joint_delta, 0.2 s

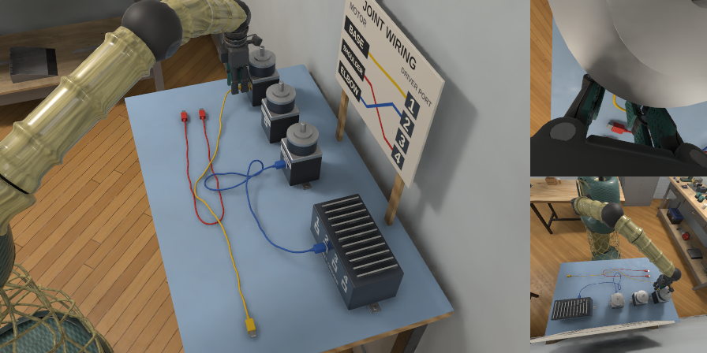R joints 114 -3 29 61 -30 -59 56, 934 38 72, 1 0 -100, -41 -91 0, 34. Torso joints 641. Camera 103 -985 1113, 46 49 -74, 74 -67 1

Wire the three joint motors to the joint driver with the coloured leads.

R538518495559503518511500
